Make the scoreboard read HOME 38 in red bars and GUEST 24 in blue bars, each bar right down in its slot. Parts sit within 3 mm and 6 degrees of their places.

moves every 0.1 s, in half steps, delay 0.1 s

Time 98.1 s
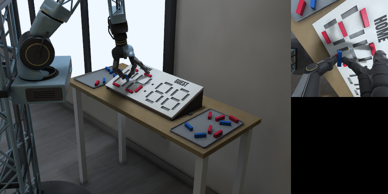C525 R475676692512599511597486519010t500482676i530611668m500516678r470610667e453508626

R563502433508538500500
R564504434508538500500e500492477
R566504433508538500500e501494479
R564506434508538500500e503496480
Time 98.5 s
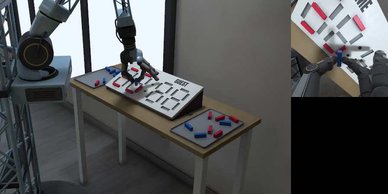C525 R486677680515598513599486495010t500482676i530611668m500516678r470610667e454507621

R563506433508538500500e507500476
R563506433508538500500e511502474
R564506434511538500500e514504472
R566506433511538500500e518506470
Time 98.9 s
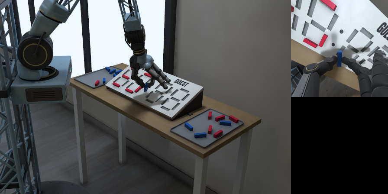C525 R499678667518597514594487468010t500482676i530611668m500516678r470610667e456507616

R564508434511538500500e522510466
R564510434510536501500e525512463
R564512434511536503500e526516456
R571512430510534501500e533520443
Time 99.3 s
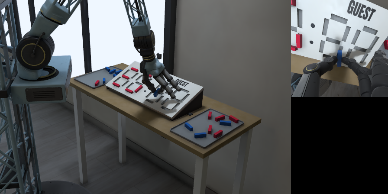C525 R514680652522596517580492441010t500482676i530611668m500516678r470610667e462510605

R574516427510530501500e538526433
R567516437506518500500
R552518456504508499500
R532514476501502499500
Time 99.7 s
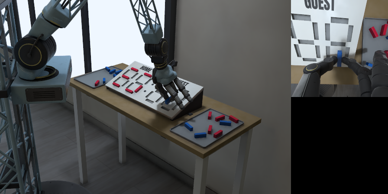C525 R528683639524595518568497427010t500482676i530611668m500516678r470610667e469515592

R517512489
R508508497
hold
hold
